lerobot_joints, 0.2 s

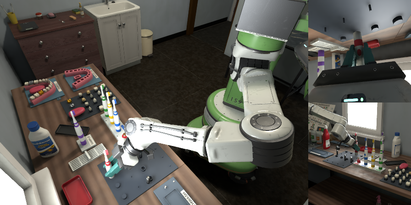R joints -22 99 109 110 -45 -48 -77, 824 -280 54, 57 -41 -71, 59 81 0, 24. Torso joints 205. Camera 1027 38 711, -61 -39 -68, -55 84 1
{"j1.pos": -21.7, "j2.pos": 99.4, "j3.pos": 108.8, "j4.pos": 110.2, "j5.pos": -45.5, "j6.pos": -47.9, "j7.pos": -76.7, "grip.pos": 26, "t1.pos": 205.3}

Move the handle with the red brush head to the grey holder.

{"j1.pos": -21.9, "j2.pos": 99.1, "j3.pos": 108.9, "j4.pos": 110.3, "j5.pos": -45.1, "j6.pos": -47.9, "j7.pos": -76.8, "grip.pos": 40, "t1.pos": 205.3}
